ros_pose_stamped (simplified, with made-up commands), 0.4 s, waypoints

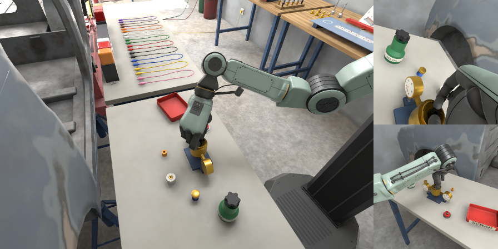R 665 -266 89, 0 0 -100, 80 60 0, 4, tips 22 37 129, 25 69 131, 8 52 79, -14 49 71. Camera 879 115 642, -28 -63 -73, -91 41 0
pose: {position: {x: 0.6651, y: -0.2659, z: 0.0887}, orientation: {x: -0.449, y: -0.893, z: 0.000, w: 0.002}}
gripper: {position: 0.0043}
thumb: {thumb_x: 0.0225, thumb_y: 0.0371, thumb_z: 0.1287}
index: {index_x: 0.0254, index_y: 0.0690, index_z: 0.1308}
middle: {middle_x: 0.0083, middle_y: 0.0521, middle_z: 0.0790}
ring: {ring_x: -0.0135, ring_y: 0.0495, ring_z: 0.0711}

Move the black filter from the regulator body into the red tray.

pose: {position: {x: 0.6652, y: -0.2659, z: 0.0926}, orientation: {x: -0.572, y: -0.820, z: 0.000, w: 0.000}}
gripper: {position: 0.0000}
thumb: {thumb_x: 0.0233, thumb_y: 0.0450, thumb_z: 0.1252}
index: {index_x: 0.0266, index_y: 0.0597, index_z: 0.1259}
middle: {middle_x: 0.0083, middle_y: 0.0536, middle_z: 0.0763}
ring: {ring_x: -0.0135, ring_y: 0.0504, ring_z: 0.0686}
